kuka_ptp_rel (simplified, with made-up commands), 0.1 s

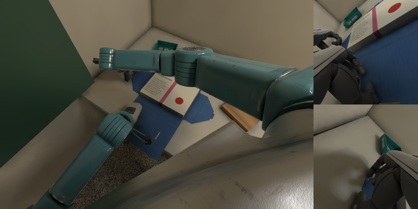R joints 66 8 -77 53 23 -91 111, 601 -173 -4, 2 -3 -100, 46 -89 4, 22, tips 16 21 106, 17 73 108, 6 43 74. L joints 29 6 -64 104 3 -73 32, 375 -86 -3, 3 -3 -100, -80 60 -5, 11, tips 17 -28 106, 18 -66 108, 6 -43 74. Torso joints 308. Base. Head -29 60. Camera 125 -32 546, 44 -25 -86, -49 -87 0

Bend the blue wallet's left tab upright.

R: GRIP(16.2)
L: GRIP(11.6)
